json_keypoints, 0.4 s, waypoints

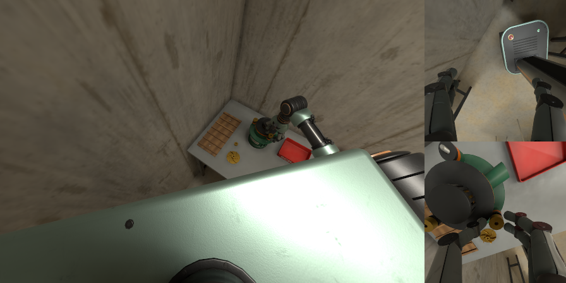R 392 -405 195, 0 1 -100, -95 -33 0, 29, tips 0 -24 146, 12 23 146, -12 23 147. L 70 275 53, 0 0 -100, -27 -96 0, 126, tips 0 75 146, 12 -74 147, -12 -74 147. Base. Camera 111 -15 867, 42 -10 -90, -23 -97 0
{"right": {"points": [391.9, -406.0, 314.9, 415.2, -397.4, 194.9, 368.9, -413.4, 194.8], "thumb": [0.0, -23.5, 145.5], "index": [11.5, 22.6, 146.5], "middle": [-11.5, 22.5, 146.5]}, "left": {"points": [69.6, 274.5, 173.5, 50.0, 204.3, 53.3, 89.2, 345.1, 53.6], "thumb": [0.0, 75.0, 145.5], "index": [11.5, -73.6, 146.7], "middle": [-11.5, -73.9, 146.8]}, "base": [0.0, 0.0, 0.000]}

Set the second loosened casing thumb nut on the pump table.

{"right": {"points": [391.6, -406.6, 314.8, 409.6, -397.6, 194.8, 373.5, -414.0, 194.7], "thumb": [0.0, -19.1, 145.6], "index": [11.5, 17.9, 146.6], "middle": [-11.5, 17.9, 146.6]}, "left": {"points": [69.9, 274.6, 173.4, 50.3, 204.5, 53.2, 89.5, 345.3, 53.5], "thumb": [0.0, 75.2, 145.4], "index": [11.5, -74.1, 146.5], "middle": [-11.5, -74.0, 146.7]}}
